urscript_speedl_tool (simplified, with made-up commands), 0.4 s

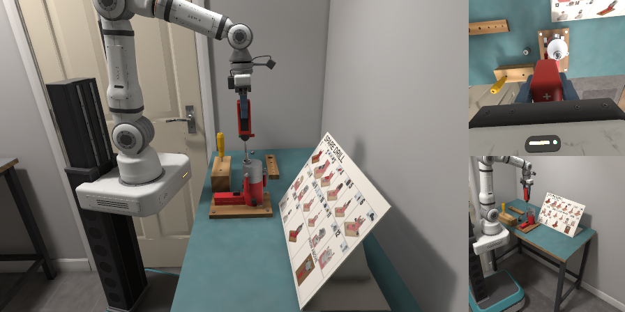R 19 232 889, 1 100 0, -3 0 -100, 42. Camera 564, -2 39 92, 100 5 0

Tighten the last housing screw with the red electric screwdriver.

speedl(in_tool([0.001, 0.001, -0.002, 0.00, 0.00, 0.00]), a=5)
rq_move(190)
